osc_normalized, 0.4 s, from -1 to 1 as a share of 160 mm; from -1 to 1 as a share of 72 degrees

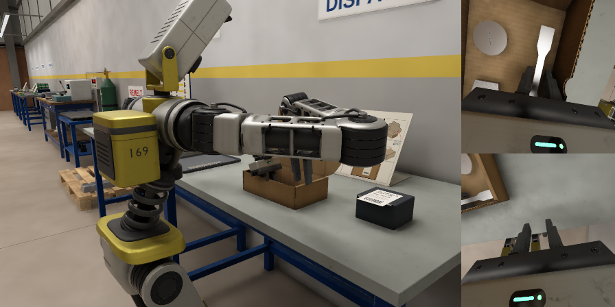R 346 -216 141, 17 0 -99, 0 -100 0, 30. L 438 1 18, 1 -39 -92, -100 -2 0, 23. Base. Camera -353 -831 431, 58 78 -23, 80 -60 -2

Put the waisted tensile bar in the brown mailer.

[0.000, 0.000, 0.000, 0.000, 0.000, 0.000, 0.46, 0.004, 0.015, 0.328, 0.000, 0.000, 0.000, 0.58, 0.000, 0.000, 0.000]
